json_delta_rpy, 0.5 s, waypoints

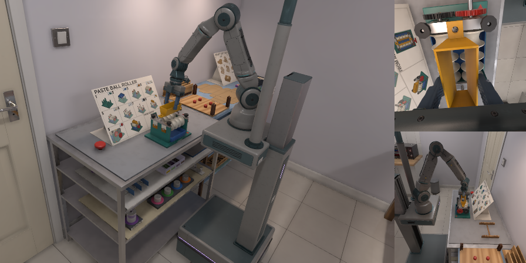R 427 153 202, 0 21 -98, -100 1 0, 55. Base. Camera -427 1211 804, 47 -74 -48, -80 -58 12

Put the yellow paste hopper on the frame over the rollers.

{"arm": {"position": {"x": 0.5, "y": -0.3, "z": -8.5}, "rotation": {"roll": 0.1, "pitch": -0.1, "yaw": 0.0}, "grip": 0.45}, "base": {"forward": -0.1, "left": 0.0, "turn_left": 0.0}}
